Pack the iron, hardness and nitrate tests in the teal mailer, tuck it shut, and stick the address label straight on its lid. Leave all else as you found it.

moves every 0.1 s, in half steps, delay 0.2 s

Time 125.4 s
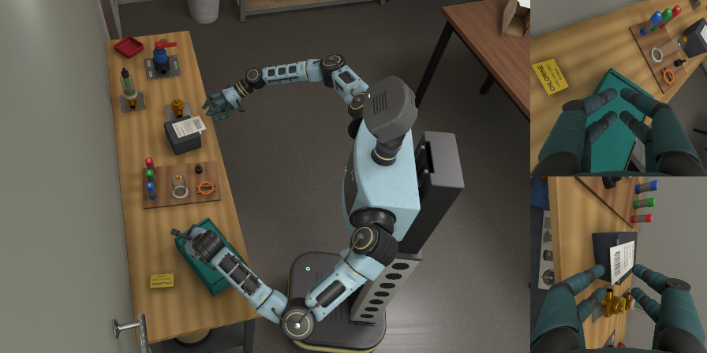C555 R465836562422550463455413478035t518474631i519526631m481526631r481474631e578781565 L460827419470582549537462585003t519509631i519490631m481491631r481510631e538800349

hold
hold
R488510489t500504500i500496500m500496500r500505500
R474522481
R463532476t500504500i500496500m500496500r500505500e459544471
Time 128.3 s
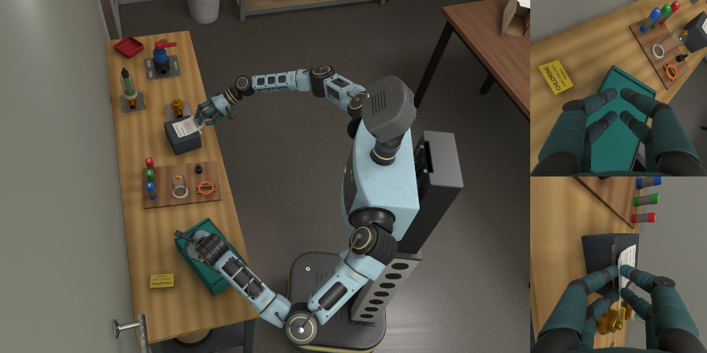C555 R456838557422550463455414478000t518496629i519509630m481509631r481497630e571786561 L463827414467581549546469583003t519510631i519490631m481491631r481510631e543800342

R518414487500494500500 L559500432487526529500
R515426451500490500500 L557500433487526529500
R513434416499488502500 L554500434488526527500
R515442388497486501500 L549500442488522526500
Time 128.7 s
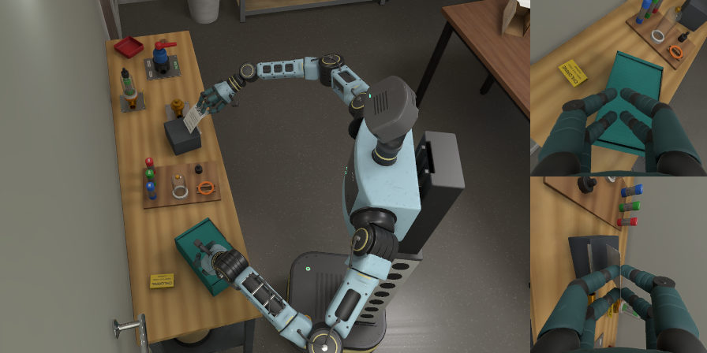C555 R459822555423550461455414477000t518496629i519509630m481509631r481497630e576778565 L473827402459577548563485577003t519510631i519490631m481491631r481510631e556794329

R516452374498488499500e502476505 L541500454490520522500
R515460367498490499500e492476502 L527500471
R515468367500490500500e485484499 L512498486497506505500
R516474365499490502500t500502499m500490496
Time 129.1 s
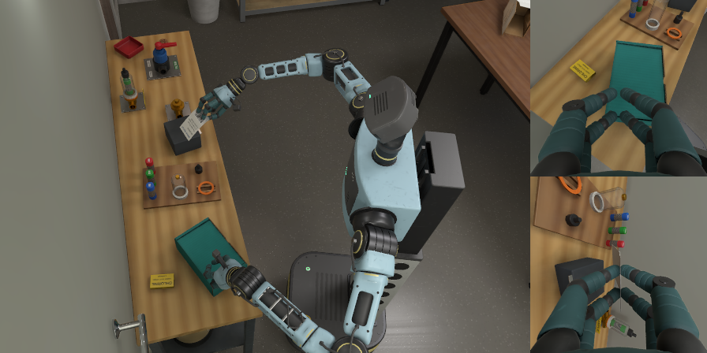C555 R461813534426550455457414474000t518496629i519509630m481509631r481497630e577774566 L480827393454574549573499569003t519510631i519490631m481491631r481510631e566782320

R516478365499492502500
R519482363498492499500
R522488362498494499500t500503499
R522496362500494500500
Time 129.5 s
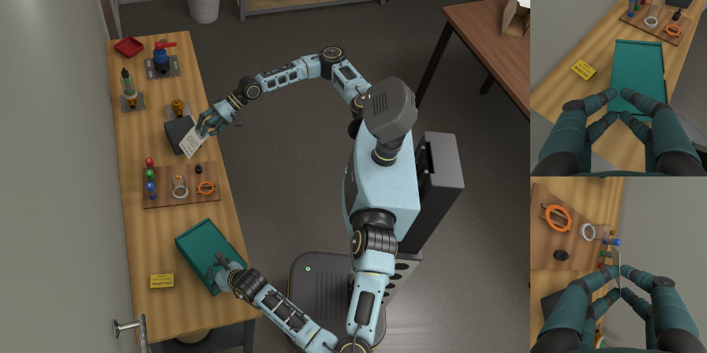C555 R463809510428550452458413473000t518495629i519508630m481509631r481497630e573773565 L480827393454574549573500568003t519510631i519490631m481491631r481510631e566781319

R521500364499494502500
R523506365 L502500501
R525510366500496500500
R527512367500496500500
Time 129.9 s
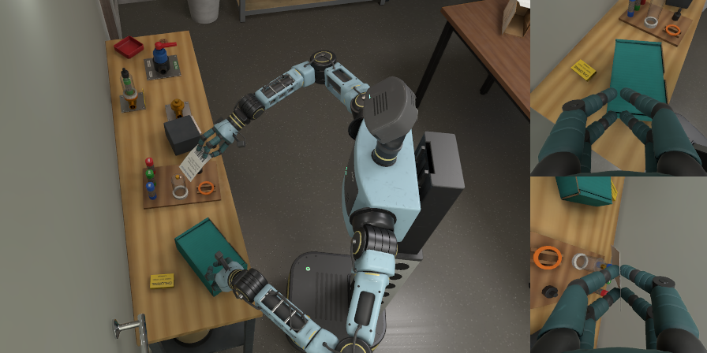C555 R466809486430550449459413471000t518495630i519508630m481509631r481497630e565776561 L480827392454574549573500568003t519510631i519490631m481491631r481510631e566781319

R528516368e440544443
R530522368
R532524369500498500500
R532528369
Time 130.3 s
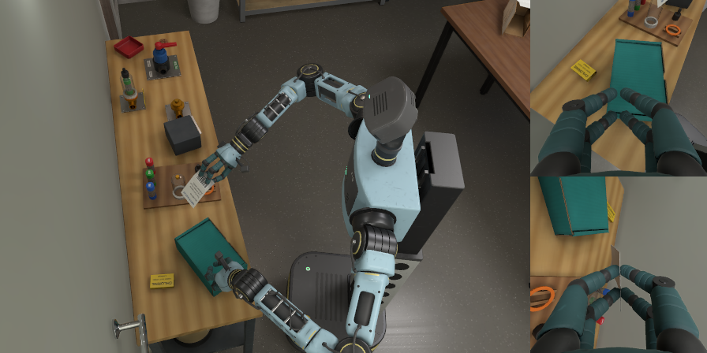C555 R470813459431550448460413470000t518495630i519508630m481509631r481497630e554784552 L480827393454574549573500568003t519510631i519490631m481491631r481510631e566781319

R534528370500496500500
R534528370
R535528376r500508497e465542404
R529524395
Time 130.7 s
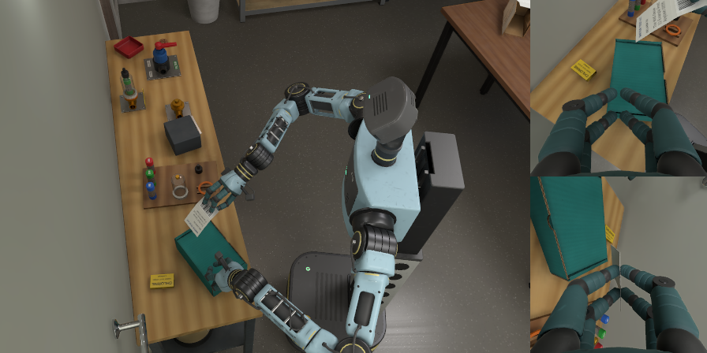C555 R474817438432550447460414470000t518495630i519508630m481509631r481497630e545794536 L480827392454574549573500568003t519510631i519490631m481491631r481510631e566781319

R524518422
R515512456r500508496
Rm500490495
hold
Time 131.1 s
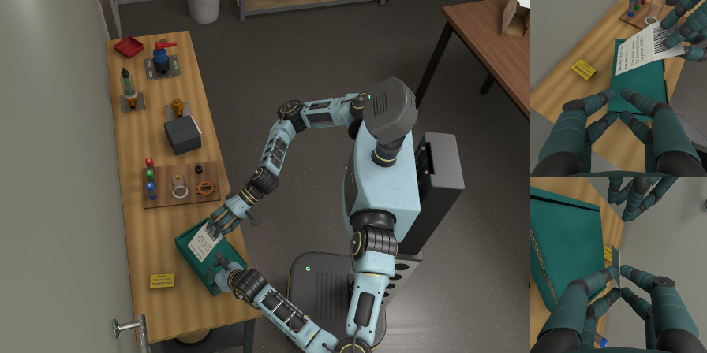C555 R478821422432550447460414469000t518495630i519508630m481509631r481497631e541799524 L480827392454574549573500568003t519510631i519490631m481491631r481510631e566781319

hold
hold
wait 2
R503498504
R502498505
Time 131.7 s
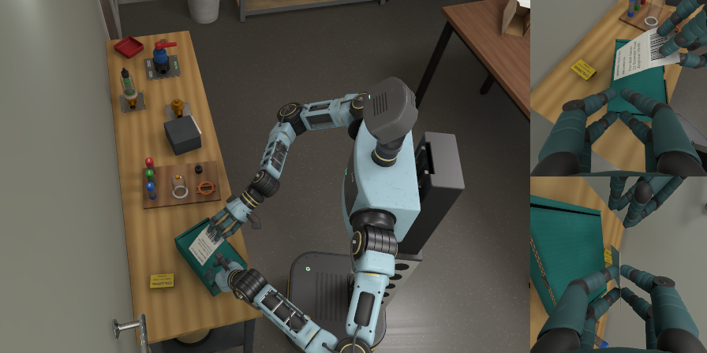C555 R478821422432550447460414469000t518495630i519508630m481509631r481497631e541799523 L480827392454574549573500568003t519510631i519490631m481491631r481510631e566781319

hold
hold
hold
R500514500
R498528499
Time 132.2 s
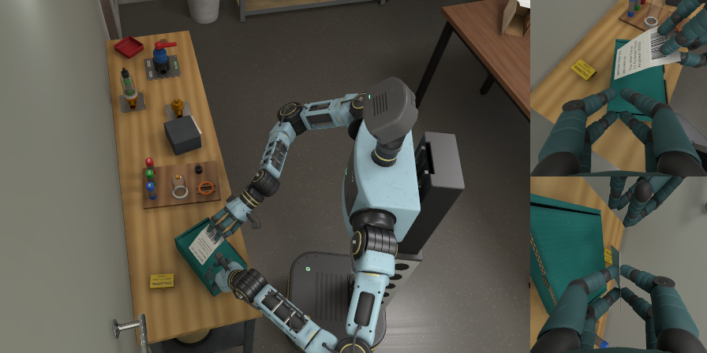C555 R478821422432550447460414469000t518495630i519508630m481509631r481497631e541799523 L480827392454574549573500568003t519510631i519490631m481491631r481510631e566781319

R496536498502502501500
R498534499
R504528502
R508526507 L501500503
